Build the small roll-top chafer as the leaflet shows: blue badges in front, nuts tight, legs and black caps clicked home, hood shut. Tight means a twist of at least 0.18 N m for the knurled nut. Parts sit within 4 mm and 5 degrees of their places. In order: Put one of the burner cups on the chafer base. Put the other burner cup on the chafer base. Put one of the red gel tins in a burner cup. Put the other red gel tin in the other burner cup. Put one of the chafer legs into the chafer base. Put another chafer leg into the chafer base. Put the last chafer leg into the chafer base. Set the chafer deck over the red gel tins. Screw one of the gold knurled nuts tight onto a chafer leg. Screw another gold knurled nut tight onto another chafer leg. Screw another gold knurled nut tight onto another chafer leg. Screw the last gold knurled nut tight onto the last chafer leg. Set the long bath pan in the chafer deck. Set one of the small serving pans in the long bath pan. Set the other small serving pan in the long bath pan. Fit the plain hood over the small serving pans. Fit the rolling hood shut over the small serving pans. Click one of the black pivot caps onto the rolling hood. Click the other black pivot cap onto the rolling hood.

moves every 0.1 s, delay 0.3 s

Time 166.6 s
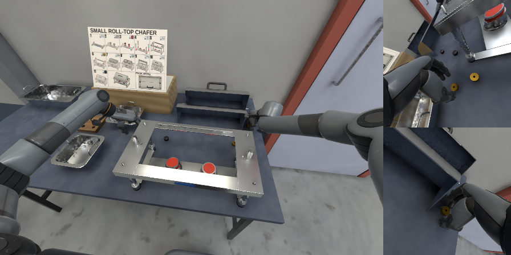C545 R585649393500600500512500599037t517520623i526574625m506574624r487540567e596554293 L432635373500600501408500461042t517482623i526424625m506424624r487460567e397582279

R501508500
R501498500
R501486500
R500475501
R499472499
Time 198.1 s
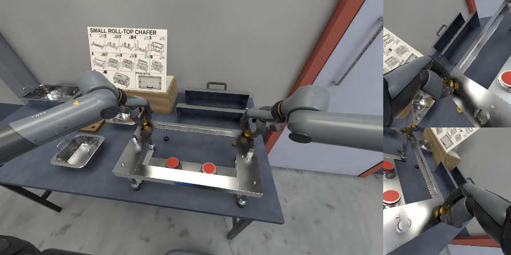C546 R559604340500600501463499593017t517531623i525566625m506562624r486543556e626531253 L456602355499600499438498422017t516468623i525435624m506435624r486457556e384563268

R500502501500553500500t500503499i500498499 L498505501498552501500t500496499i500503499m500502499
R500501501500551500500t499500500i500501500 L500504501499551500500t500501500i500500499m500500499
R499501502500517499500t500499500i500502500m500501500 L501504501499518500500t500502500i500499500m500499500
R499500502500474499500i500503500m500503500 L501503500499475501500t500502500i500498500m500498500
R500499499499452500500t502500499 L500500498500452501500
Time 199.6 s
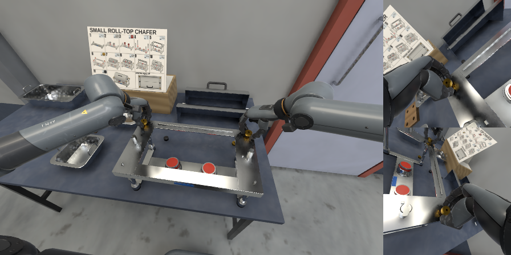C546 R558604340500600501420500561025t517526623i525569625m506568624r487540563e625531255 L456603355500600498487498401023t516471623i525432624m506433624r486457558e387570270

R501500500499499501500t502525491i499487496m500487495r500500497 L501500501500500501500t501489497i500504499m500505498r500499500
R500500500499529499500t502524491i499487496r500500497 L500500499499528501500t502480493i499507498m500508496r500500497
R499499499500539499500t502522492r500500497 L498499498500538500500t502481494m500507497
R500500500501538500500t502519493i499488496m500490496r500500497 L498500500500538500500t500484495m500509497r500500497
R500500501501536501500t503518494i499490497m500491496r500500497 L499500501500536500500t500486496i499507498r500500497
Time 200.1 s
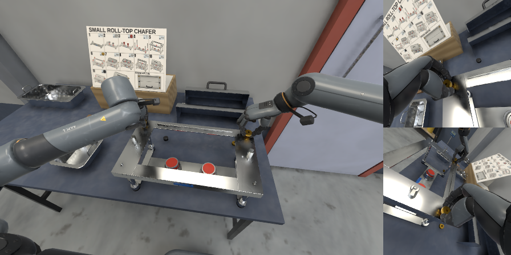C546 R558604340500600500410500543016t517532622i525565624m506564624r487540563e625536257 L456603355500600497508497400018t517470623i525436624m506435625r487459565e389572273

R500500500500537501500t503514495i499492498m500492497r500500497 L499500500500536500500t499486496
R499500500500539500500t502513496m500493498e504517499 L499500500500539500500t499486496i500506499m500508497r500500497
R499500501501542500500t502511497i499493498m500494498r500501498 L498500501499542500500t499488497i500505499m500507498
R500500502501546500500t501510497 L498500501499546500500r500499497
R500500502500549500500i500494498m500495498r500501499 L498501501499549500500t499491497i500504499m500506498
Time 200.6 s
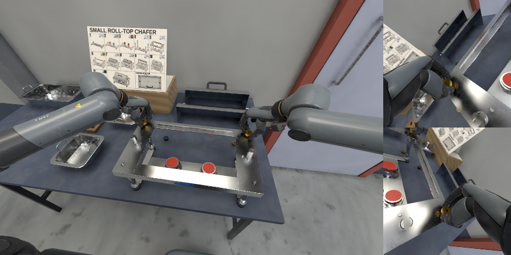C546 R558604340501600500461500592017t517532623i525565624m506565624r487541559e628538252 L456603355499600498440498420017t517469623i525436624m506435624r487460560e385566268

R500501502500552500500t501510497r500501499 L498501501499552500500t499492497i500503499m500505498
R501500502500553500500t501511496r500501499 L499501501499553500500t498494498i500502499r500499499
R501500502500536499500t502514496i500494499m500495498 L500500501499537500500t498493498i500503499
R501500501500514499500t502516495i499493498m500494498 L500500500500515500500t499489497i500505499m500508498r500499499
Rt503519494 Lt499485495i500507498m500509497
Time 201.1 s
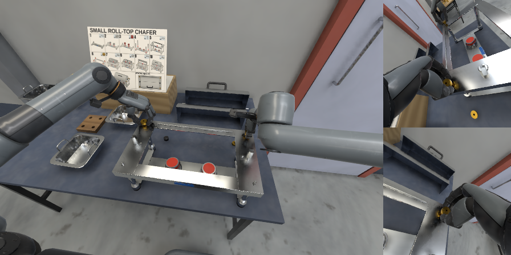C546 R558604340500600501551499586018t517530623i525564624m506564624r486542557e621547268 L456603355498600500400498501018t517469623i525435624m506434624r487458557e393570281

Rt503518495 L500500500500501501500
Rt502517495 Lt500486496i500506499m500508497
R502500501500498500500t502514496i500494498m500495498 L500500500499499501500t500489497i500504499m500507498
R501500501500481500500t501506498i500498499m500498499e510491484 L500501500500481501500t500495499i500502500m500503500
R501500501499460500500t500500499i500501500m500501500 L501501501500459500500t500501500i500500499m500499500
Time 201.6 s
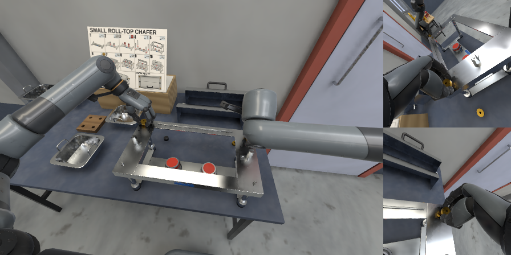C546 R558604340501600501562498579017t517530623i525564624m506564624r486543557e619548272 L456603355498600500401498514017t516469623i525436624m506435624r486457556e396571284

R500500500500449500500t500499500i500502500 L501501501501449500500i500498500
R500500500500447500500i500502500m500502500 L501502501501448500500t500501500i500498500m500498500
R500500500500450500500e510485470 L502502500501452499500e488492478
R500500500500455501500 L502502500501457499500t501500500i500499500e495507486
R501499500500459501500 L501501501500460499500
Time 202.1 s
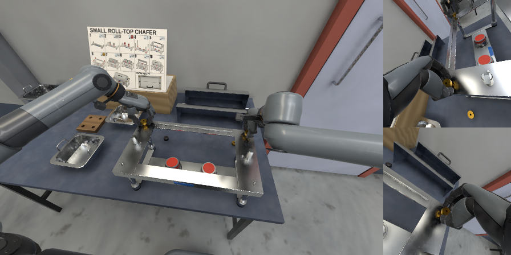C545 R557604340501600501497499600022t517527623i525566624m506565624r486543557e627543257 L456603355498600498415497447021t516471623i525434624m506433624r486457556e387566272

R501499500500460501500i500499500 L501501501500461500500t501500499m500499500
R501499501501462501500e496492506 L501501500501462500500m500498500
R501499501501463501500t500501501i500502501m500501501r500498510 L502501500501463500500t501500500i500500501m500502500r500502510
R501499501500461500500t500505499i500499500m500499500e496514517 L501501501500460500500t501501501i500502501m500504501
R500499501499457500500t501516496i499493499m500493498r500499505e494526524 L501501501500457501500t500502501i500503501
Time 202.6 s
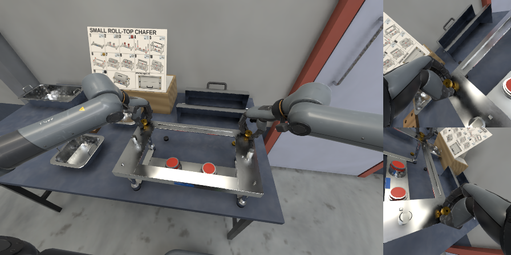C546 R558604340501600501427500568022t517528623i525567624m506566624r486543557e627537253 L456604355500600498477498403023t516472623i525433624m506432624r486457556e386570269

R499500501499479501500t503526490i499487496m500487495r500500497 L501501501500479501500t500497500i500500499m500501500
R499500501500516501500t503526490i499487496m500487495r500500497 L501501500499515501500t501488497i500504499m500504498r500500499
R499499499500538500500t502523492i499489497m500490496r500500497 L499501497499537500500t502482495i500505498m500506497r500500497
R498499500500541500500t502521493i499490497m500491497r500500497 L497501498500541500500t501482494i500506498m500507496
R499500501500539500500t502519494m500491497 L498501500500540500500t500486495m500509496r500500497
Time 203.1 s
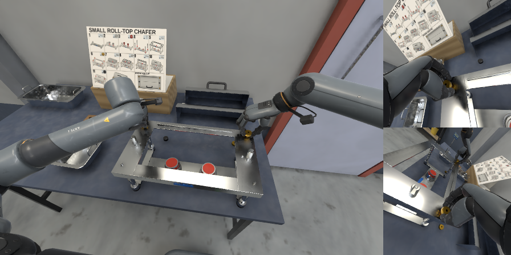C546 R558605340499600500404499530016t517531623i525565624m506563624r487541563e625543259 L456604355501600498522498402021t517473624i525436624m506435625r487459566e392576276

R499500501500539501500t503516495i499493498m500493497r500501497 L498501501500539500500i500506498r500500497
R498500501501541501500t502513496i500494499m500494498e504518496 L498501501499541500500t499484494i500506498m500510496
R498500501501543500500t502511497i500496499m500495498r500501498 L498501502499543500500t499481494i499507498m500511496r500500497
R499501502500548500500t502510497m500495498r500501498 L498501502499547500500t499480493i499508498m500512496
R499501503500552500500t502508498i500496499m500496499r500501499 L497501502499552500500t499482494i500507498m500510496
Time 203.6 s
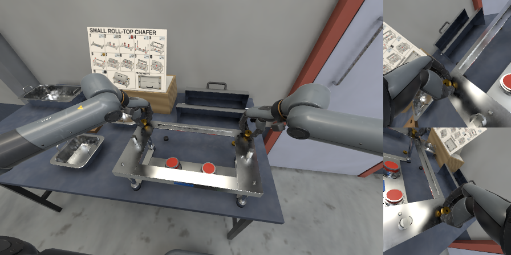C545 R558604340500600501458500591017t516531623i525565624m506564624r487541558e629543252 L457604355498600498442497419016t519468622i525438623m506435624r487459561e385567269

R499501503500554500500t501504499i500498499m500498499 L498501503499554499500t500493498i500503499m500504499r500500501
R500501503500552500500t500501500i500501500m500501500r500499501 L499501503499552499500t500501500i500499500m500500499
R500500502500517499500t500500499i500502500 L500501503500518500500t500501500i500499500m500499500
R500500501500473499500t500500499i500503500m500502500 L500501502500474500500i500499500m500499500
R501500498500452499500t501500499m500502500 L500501500501452500500
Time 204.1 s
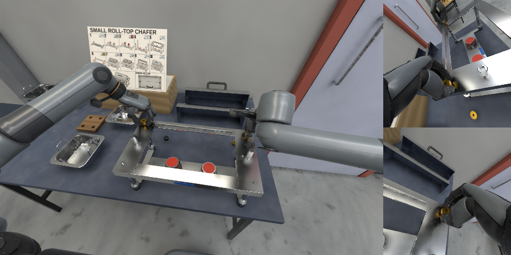C545 R558604341500600501551499586019t516529623i525565624m506564624r487542557e622554268 L456603355498600500400498500018t519470623i525437623m506434624r487459560e394571281

R501500498500447499500t500501500i500501500 L501501500501449500500
R501500500500450500500e511480470 L501501501501452500500e488495478
R501501501499453500500t500499500r500499504e505478481 L501501502501455499500e496509486
R500500501500456500500t500498500m500501500r500499505 L501501501501457499500i500501499
R500499501500458501500r500499505 L501501500500458500500i500501499
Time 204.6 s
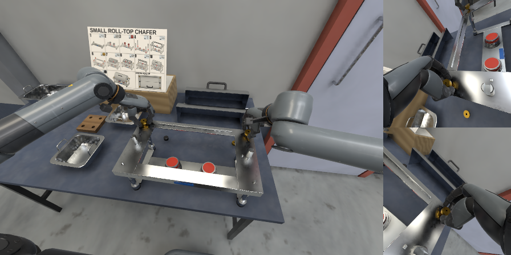C546 R557604340501600501478499598023t516528623i525568624m506567624r487541557e628547253 L456603355498600498427497432020t519471623i525435623m506433624r487459560e386567270

R502499500500460501500r500500504 L502500501500460500500t501498499m500501500
R501499501500460501500t501503501i500497501m500496501r500500505 L502500502501460500500t499502501i500495502m500503501r500500506
R500499501500457500500e493515522 L501500501501458501500t499492498i500499501m500503499
R498498500500460501500t501500500i500501500m500501500r500500502 L500500500500462501500t501481494i500505499m500507497r500500502
R499499500500493501500t501505498i500498498m500499498r500500499 L500501500500494500500t503472489i499512496m500512494r500500497
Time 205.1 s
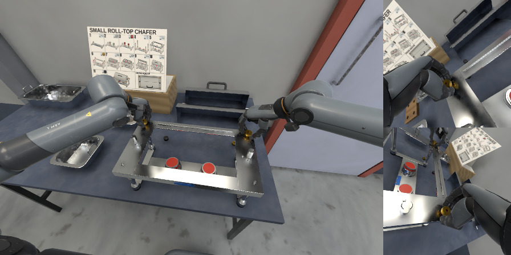C546 R558604340501600501420500560025t516526623i525568624m506568624r487540564e628543253 L457604355501600498489498401020t518471623i525435623m506434624r487459561e387572270

R500500500500528500500t500507498i500497499m500498498r500500497 L500500500500528500500t504474490i499509497r500500497
R499499498500541500500t501513496i500494498m500494497 L499500499499541500500t504473490m500512496r500500497
R498499499500541501500t502520493i499488497m500491496r500500497 L499500500499542500500i499508498r500500497
R498500500500541501500t504523491i499486496m500489495r500500497 L499500501500542500500t502477491
R498500500500542501500t504524491i499486496m500488496r500500497e503517495 L499501501500543500500t501478492i499508498m500511496r500500497
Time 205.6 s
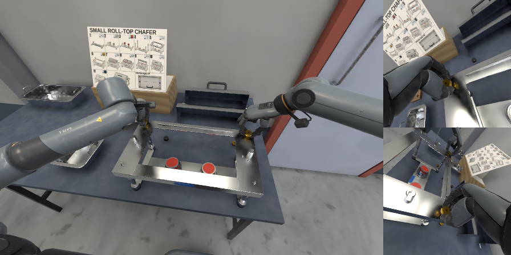C545 R558604340501600501418500557019t516531622i525567624m506565624r487540564e628545255 L457604355500600498493498400016t518468622i525436623m506435623r487459562e389574272

R497499501501544501500i499486496r500500497e501534504 L499501501500545499500t501480493i500507498m500510496
R498500502501548500500r500500497 L499501501499548499500t501483494i500505499m500509497r500499498
R499500502501552500500t504522492i499488496m500490496 L499501501499552500500t500484495m500508497
R499500502501554500500t502511497i499494498m500495498 L500502502499554500500t500492498i500502500m500504499
R499500503500555500500t500501500i500501500m500501500r500500502 L500502501499555500500t499500500i500501500m500501500r500501501
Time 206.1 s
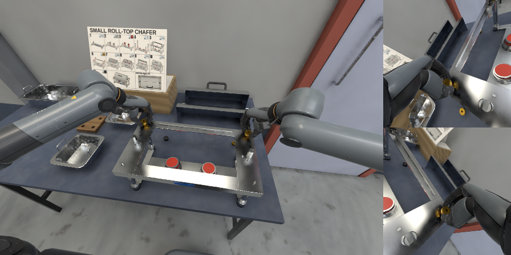C545 R558604340501600501487500599016t516531622i525566624m506563623r487540560e628554254 L456603355498600498421497439016t518468623i525436623m506435624r487459558e386568270

R499500503500530500500t500499500r500500502 L501502501499531499500t500501500i500499500m500499500
R500500502500485499500t500500499i500502500m500502500 L501502501500486499500t500501500i500498500m500498500
R501500499500456499500t501501499 L500501499501456500500
R501499498500446499500i500499500 L501501499501447500500
R501500499500447500500t500502500i500499500e516474467 L502501501500449499500e486494476
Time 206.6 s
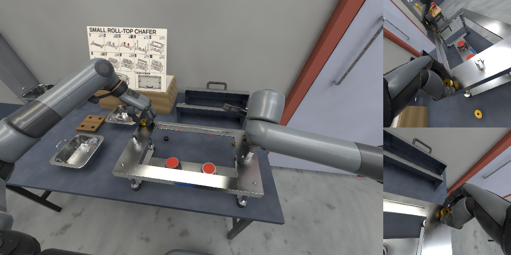C546 R557604340501600501541499591022t515527623i525567624m506564624r487540561e623562264 L456603355498600499401498488020t518471623i525435623m506435624r487460558e392571278

R500500501500452500500 L502502501500454499500e495509485
R500500501500455500500e504478489 L501501501501456499500e499509493
R501499500500456501500 L501501500501457500500t500499499i500499500e503511500
R502499501500458501500 L502501500501458500500
R502499502500457501500t501502500r500500506 L502501501501457500500t499501500i500501501m500503500r500500508
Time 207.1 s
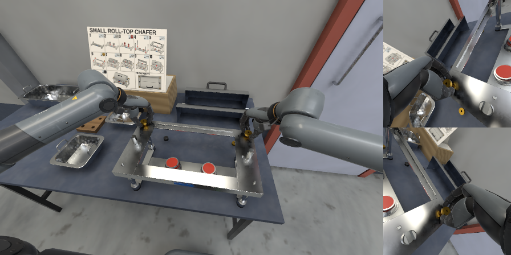C546 R558604340501600501450500587021t516528623i525567624m506566624r487540561e630550251 L456603355499600497450497413022t518472623i525434623m506433624r487460558e386570268

R500499501500454501500t502512497i500494499m500495499r500500504 L502500501500455500500t499502501
R499499500500462501500t503522493i499488497m500490497r500501500 L501500501500463500500t499502501i500502501
R498499500500496501500t503526490i499486496m500488495r500500497 L500501500500497501500t500495499i500501500
R499499499500530500500i499486496r500500497 L499501498499531501500t501484495i500505498m500507497r500500498
R498499498500543500500t502524491i499487496m500491496r500500497 L498501496499543500500t503474491i499509496m500511495r500500497
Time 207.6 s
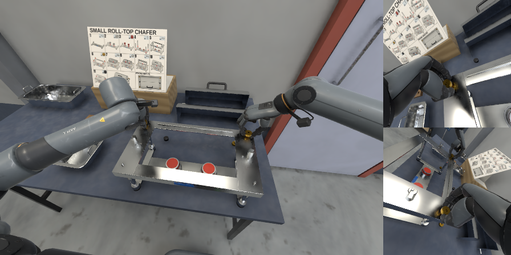C546 R558605340499600501403499525017t517531623i525566624m506564624r487540564e626552259 L456604355502600499527498404022t517473624i525435624m506435624r487460566e393579276

R498499500500543500500t502521493i499488497m500491497 L498501499500543500500i499509497r500500497
R498500501500543501500t503519494i499489497m500491497r500500497 L498501501500543500500t500479493i499509498m500514495r500500497
R498499501501544501500t504517495i499491498m500492498r500501497 L498500501499545500500r500500497
R498500501501545500500t504513496i500493498m500495498 L497501501499546500500t499480493i500507498m500513495r500500497
R498500502500548500500t504511497i500494498m500496498 L497501502499548499500t499483494i500505498m500510496r500500497
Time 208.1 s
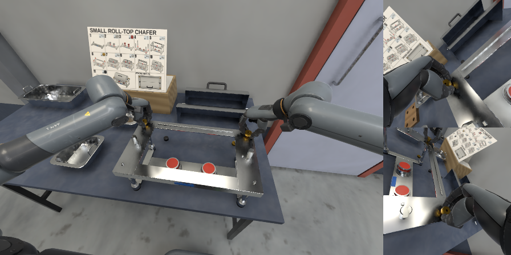C546 R558605340500600501443500582016t515531623i525565624m506564624r487541559e629549251 L457604355499600498458498409015t519468622i525438623m506435624r487460563e386572269

R499500502500552500500t503508498i500496499m500497499r500501499 L498502502499552499500t498487496i500503499m500508497
R499500503500554500500t502508498 L498502502500555500500t497489497i500502500m500507498r500499498
R499500503500554500500t502510498i500495499r500501499 L499501503500554500500t497490497m500506498r500499498
R499500503500537499500 L500501503499537499500t497490497m500507498
Rt502510497 L500502502499516499500t497491497i500502499r500499499
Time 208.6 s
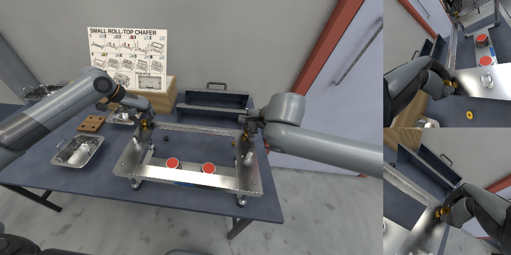C545 R558604340500600501533499594018t516530623i525566625m506564624r487542557e624559264 L456604355497600500402497481016t519469623i525438623m506435624r487459558e391572278

Rt503509497i500497499m500498499 Lt497492498i500501500
Rt503508498i500498499 Lm500505498r500499499
R500500502500499500500t502506498m500498499 L501501502500499500500i500501500
R500500502499482500500t501503500i500499500m500499500 L500502502500482500500t499496499m500502500
R500500502499459500500t499500500i500500501m500501500 L501502502501460500500t501500500i500499500m500500501r500501501
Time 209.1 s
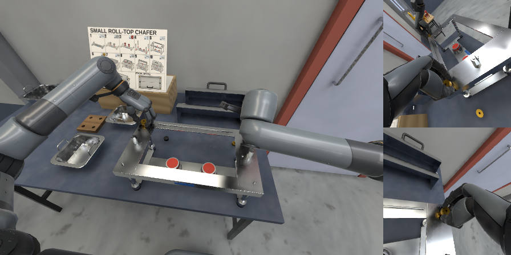C545 R557604341502600501561498579018t516530623i525565624m506564624r486543556e618563271 L456604355498600500401498514017t518470623i525438624m506435624r486458557e396573284

R500500500500447500500t499500500i500501500e526478457 L501503501501448500500t500501500i500498500m500499500
R500501500500445500500t500499500i500502500m500502500 L500503501501446499500t500501500i500498500m500498500
R499500501500448500500i500502500m500502500 L500503501501449499500t500501500i500498500
R500500500500452500500e506476482 L500503501501453499500i500498500e494494489
R501500500500454500500 L500503500501455499500i500498500
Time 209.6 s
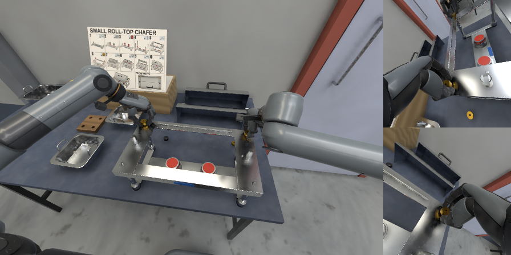C545 R557604341501600501495499600022t515528623i525567625m506565624r486543556e628555256 L456603355498600498416497445020t518472623i525437624m506434624r487458557e387569272

R501499501500456501500 L501502500501457500500t500500499m500499500
R501499502500457501500t501502500i500497500m500499500r500498507 L501502501500458500500t499499500i500496501r500501507
R501499502500456501500t501503500i500498500r500497510 L501502501500456500500t500493498i500501500m500503499r500501509
R500499501500453501500t502510498i500494499m500496499r500498507 L501502501500454500500t501482495i500506499m500509498r500500505
R498499500500474501500t502517495i499491497m500493497r500501500 L501502500500475501500t503473490i499511497m500513495r500499498
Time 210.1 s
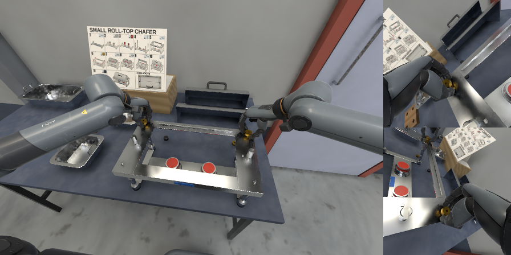C546 R558604340501600501426500568024t516527623i525568625m506567624r486543556e629547252 L457603355500600498479498402022t518472623i525434624m506432624r487458557e386569269

R498499500499512501500t502517494i499489496m500492497r500500497 L500502500499513501500i499511497m500513495r500500497
R499499499500538500500t501516495i499490497m500494498r500500497 L498502498499538500500t503475490m500513495r500500497
R498499499500544500500t502516495r500500497 L497502498500544500500t503476491r500500497
R497499500500542501500t503516495 L498502499500543500500t502478492i499508498m500512496
R497500500500543501500r500500497e504511492 L498502500499545500500t501480493i499507498r500499497
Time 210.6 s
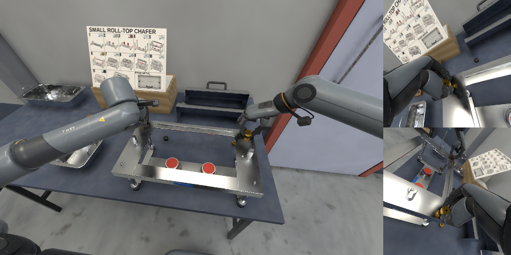C546 R558604340500600501414500552017t516531623i525566624m506564623r487540562e628548255 L457603355500600498499498400015t517467622i525438623m506434624r487459561e388573272

R498499500501545500500t503515496i499491498r500501497e500524501 L498502500499547500500t501482494i500506498m500510496e496490496
R498499501501548500500t503513496i499492498m500495498 L498503501499548500500t500485495i500504499m500508497r500499498
R498500502501550500500t503512497m500495499 L498503501499550500500t500487496i500503499
R498500503500552500500t502508498i500495499m500497499 L499503501499552500500t500491498i500502500m500505499
R499500503500554500500t500502500i500499500m500499500 L499503502499554500500t500498500i500501500m500501500r500500501
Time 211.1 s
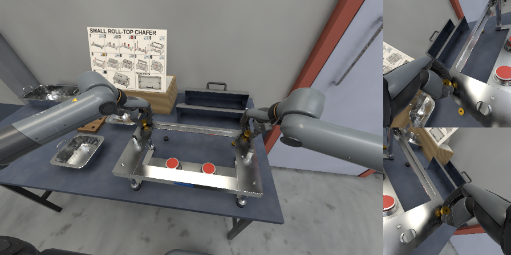C545 R558605340501600501483499598017t515531623i525566625m506564624r487542557e629555254 L456604354498600499424497435016t518468623i525437623m506434624r487458557e386567270

R499500503500540499500t500500499i500501500m500501500r500500501 L500503502499542499500t500500499i500499500m500499500
R499500502500499499500t500500499i500502500m500502500e499498502 L501503501499501499500t500500499i500499500m500498500
R499500500500463499500t501500500i500503500m500503500e520482471 L501503500500463500500t499501499i500498500m500497500
R501499498500449499500t501501500 L501503499501449500500t499500500
R501500499500447500500m500500499 L501502501501449500500
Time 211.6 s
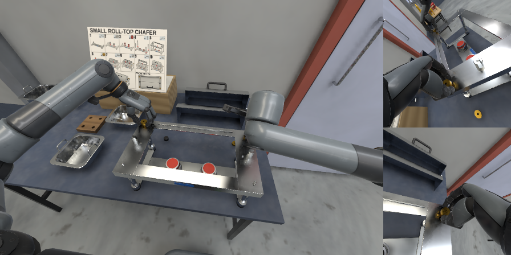C546 R557604340501600501545498589022t514527623i525566625m506565624r487542558e622564266 L456604354498600499400498494019t519471623i525437623m506434623r487458558e393570279

R501501501499450500500m500499500 L501503502501452499500i500498500e491504480
R501500502500453500500m500499500e506476485 L501503502501454499500e498515489
R501499501500455500500t500499500r500499500 L500502500500456499500i500498501
R502499501500457500500r500499501 L501502500500457500500
R502499502500457501500t502499501i500496500m500501501r500499509 L502502501501457500500t500499501i500495502m500501501r500502509
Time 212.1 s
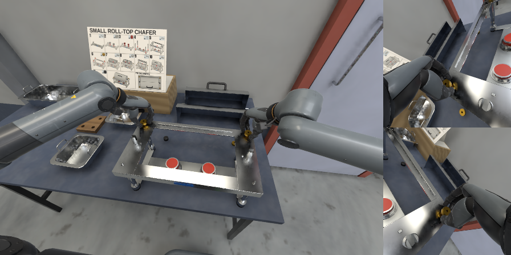C546 R557604340501600501454499589023t515528623i525568625m506566624r487542558e630552251 L456604355499600498446498416022t517472623i525435623m506432624r487458558e386569268

R501500502500455501500t502506499i500496499m500498500r500499508 L501502501501456500500t500495499i500499500m500502500r500502508
R499499501500456501500t503518495i499491497m500493497r500500503 L500502501500457501500t501484496i500505499m500507498r500501504
R498499500500484501500t503527490i499487496m500488495r500500497 L500502501499485501500t503474490i499513496m500513495r500500497
R499499500499522500500t503524491r500500497 L500502500499523501500t503474490m500513495r500500497
R499499499500541500500r500500497 L499502498499542500500m500513495r500500497
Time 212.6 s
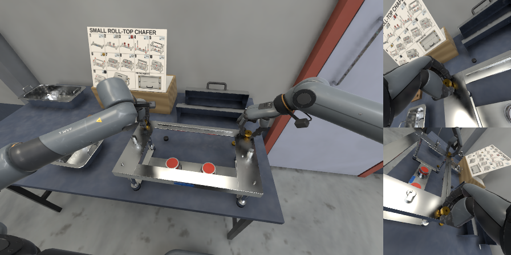C546 R558604340500600501406499535020t517529623i525566625m506566624r487540566e628552256 L457604355501600499517499402020t517469623i525433624m506432624r487460565e390575273

R498499500500544500500t503521492i499488496m500491497r500500497 L498502499500545500500i499509498m500512496r500500497
R498499500500542501500t503519494i499489497m500492498 L499502500500543500500t502478492i499509498m500511496
R498500501501544501500t503517495i499491498m500493498r500500497e502518495 L499503500499545500500t502480492i499508498m500510496r500499497e495492494
R498500501501548500500t503515496i499492498m500494498 L499503500499549500500t501483494i500506498m500508497e498491501
R498500502500551500500t503513496i500494498m500495498r500501498e493529517 L498503501499552500500t501485495i500505499r500499498
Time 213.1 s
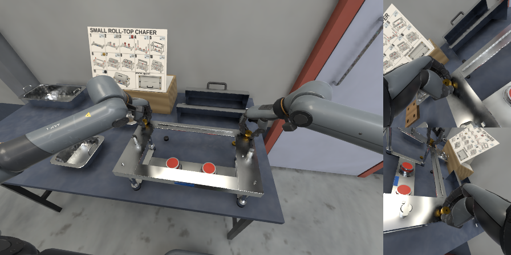C546 R558604340501600500433500574016t515532623i525565624m506564623r487540561e629549253 L457604355499600498470498405016t518467623i525436624m506434624r487460560e387572270

R499500503500554500500t503510497i500495498m500496498 L499503501499554500500t501487496i500504499m500506498
R499500503500555500500t501505499i500498500m500498500 L500503501499554500500t500494498i500502499m500503499
R499500503500553500500t499500500i500500501m500500501r500499501 L500503501498554500500t499500500i500501500m500499500r500500501
R500500502500522499500t499500500i500501500m500501500 L501503501499523499500t499500500i500499500
R500501501500477498500t501500500i500502500m500502500e512488484 L501503500500478499500t499501499i500498500m500498500
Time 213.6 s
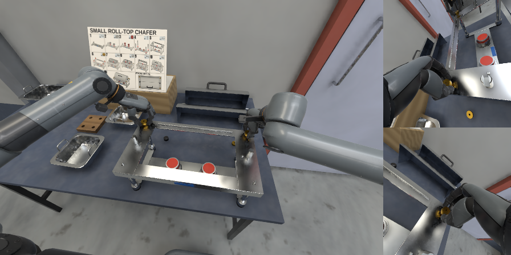C545 R557604340500600501532499595018t515530623i525565624m506564624r487541558e624565263 L456604355497600500402497478017t518469623i525436623m506434624r487458557e390570277

R501500498499452499500t501500500i500503500m500503500 L501503498501453500500t499500499m500498500
R502500498499445499500t501500499i500502500m500502500 L501503499501447500500
R502500500500447500500 L502503501500449499500i500498501m500499501e487498476
R501501502500451500500e509475479 L502502502500452499500e496512486
R501500501500454500500 L501502501501455499500t499501501i500495502m500499501r500501508
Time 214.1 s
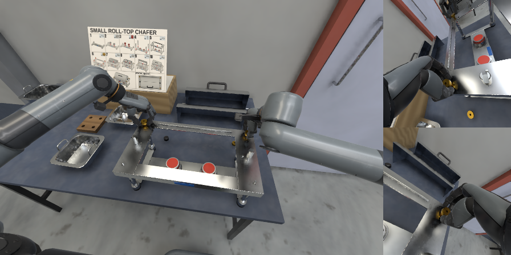C545 R557604341501600501497499600023t515528623i525568625m506567624r487540559e627560257 L456604355497600499415497447021t518470622i525434623m506431623r487458558e387568272

R502499501500456500500t501499501r500500503 L501502500501456500500t499503501i500497501m500500501
R502499501500456501500t502500501i500499500m500499500r500500508 L501502500500456500500i500498501
R501500502499454501500 L502503501500455500500i500503500m500505500r500500502
R500500502500452501500t501510498i500495499m500495499r500501503 L501503502500453501500i500504500m500501500
R499499501500476501500t502520494i499490497m500491497r500501498 L500502501500477501500t501494499i500501500m500502499
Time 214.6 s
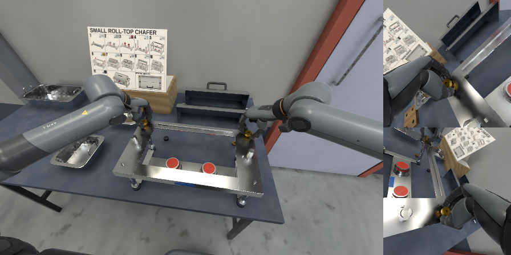C545 R558604340501600501421500562024t516527623i525568625m506567624r487540562e629552253 L457604355501600498487498401025t517473623i525432624m506431625r487459566e388574271

R499499500499516500500t503527490i499486496m500488495r500500497 L500502499499517501500t502483496i500504499m500506498r500500498
R499499498500541500500t502522492i499488497m500492497r500500497 L499503497499541500500t503472491i499510497m500512496r500500497
R498499499501545500500i499487497m500491497r500500497 L498503497499546500500t502474490i499511496m500512495
R498499500500543501500t502519494i499488497m500491497r500500497 L498502499499545500500t501478492m500514495r500500497
R498499501500544501500t503517495i499489497m500492497r500500497 L498502501499545500500t500481493i499508498m500513496r500500497
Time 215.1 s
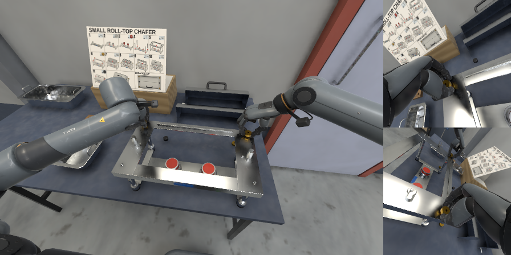C546 R558605340500600501416500555016t517532623i525566624m506563623r487540563e628553254 L457604355500600498496498400015t518467623i525438623m506434624r487459565e389575272

R498500501500545500500t503514496i499492498m500494498r500500497 L497502501499545500500t500482493i500506498m500511496
R498500502500547500500t502510497i500494498m500496498 L497503501499547499500t499484494i500505499m500509497r500500497
R498500502500551500500t502508498i500495499m500497499r500501498 L497503502499551499500t498486495i500503499m500508497
R498500503500554500500t501506498i500496499m500498499 L498503502499555500500t498488496m500507498r500499497
R499500503500555500500r500501499 L499503502499556500500t498489497i500502500
